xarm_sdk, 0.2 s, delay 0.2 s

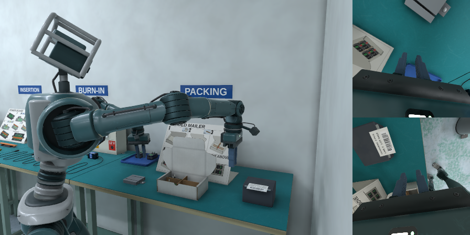R 612 -230 190, 0 0 -100, -75 -66 0, 24. L 384 300 100, 14 9 -99, -85 52 -7, 22. Base. Camera 67 -1016 493, 37 92 -14, 93 -37 -1
right.set_servo_cartesian([612.0, -229.6, 189.9, -179.8, -0.1, -48.8])
right.set_gripper_position(189)
left.set_servo_cartesian([383.6, 300.1, 100.5, -176.0, 8.6, -120.9])
left.set_gripper_position(171)
base.move(0.0, 0.0, 0.0)

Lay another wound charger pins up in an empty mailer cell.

left.set_servo_cartesian([403.6, 404.1, 98.0, -175.2, 4.3, -97.6])
base.move(-0.1, 0.0, 0.0)
